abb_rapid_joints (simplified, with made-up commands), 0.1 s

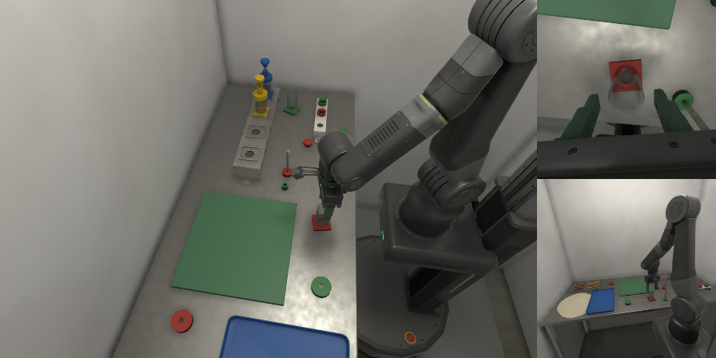R joints -24 20 117 0 43 12, 367 63 98, 0 0 -100, 19 -98 0, 64. Torso joints 466. Base. Camera 433 556 824, 12 -61 -78, -99 -17 -2
MoveAbsJ [-23.5,19.6,117.2,0.1,43.4,12.2], v10, fine, tool0;
g_MoveTo 63.9;
Set_torso [465.8];
Set_base [0.0,0.0,0.0];

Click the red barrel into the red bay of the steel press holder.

MoveAbsJ [-23.5,22.9,118.5,0.1,38.7,12.3], v150, fine, tool0;
Set_base [-0.2,-0.1,0.0];
